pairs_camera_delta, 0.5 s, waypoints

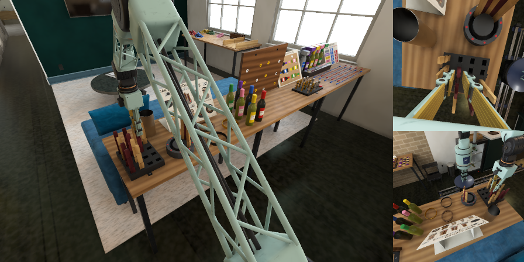R -322 -4 1063, 0 80 59, 59 48 -65, 26. Base. Camera 810, 0 -80 -59

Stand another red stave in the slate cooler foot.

position x=+0 y=-1 z=-1 rotation rx=+0.0 ry=-0.1 rz=+0.0 grip=-26 | base forward=+0 left=+0 turn_left=+0.0
